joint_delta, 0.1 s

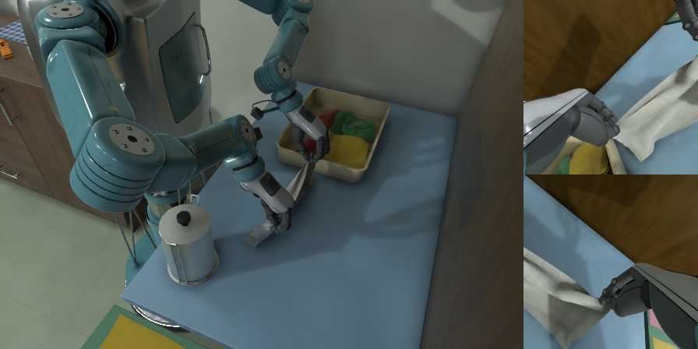R joints 88 52 -120 127 31 -75 113, 399 -240 908, -8 3 -100, 93 -35 -8, 0, tips 16 53 120, 25 45 122, 5 55 125. L joints 69 16 -97 105 24 -79 87, 436 -14 909, 3 -1 -100, -98 20 -3, 0, tips 17 -45 121, 21 -59 125, 4 -58 124. Torso joints 376. Base. Camera 519 -775 1582, -19 69 -70, 97 26 0

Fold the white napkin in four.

R485491499463484531489500t503514493i495491495m500490495 L493488500453504530483500t501481491i499516494m500507497 B500500500
